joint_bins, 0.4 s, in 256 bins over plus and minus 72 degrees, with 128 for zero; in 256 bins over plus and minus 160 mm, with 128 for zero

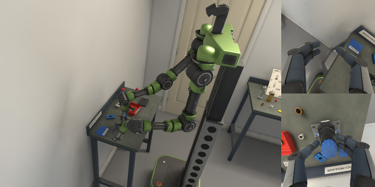R joints -39 41 40 -26 -106 -46, 547 110 973, 1 7 -100, 10 99 7, 44, tips 0 -31 145, 12 30 146, -12 30 146. L joints 31 -7 108 51 -71 69, 536 380 1036, 60 21 -77, 45 -88 11, 40, tips 0 29 145, 12 -28 146, -12 -28 146. Torso joints 809. Base. Camera 173 1297 2094, 18 -80 -57, -96 -27 9

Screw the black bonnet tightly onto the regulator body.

128 128 128 128 128 128 69 128 136 126 128 122 127 128 122 127 128 128 128 128 128 128 80 128 128 128 128 128 128 128 128 128 128 128 128 128
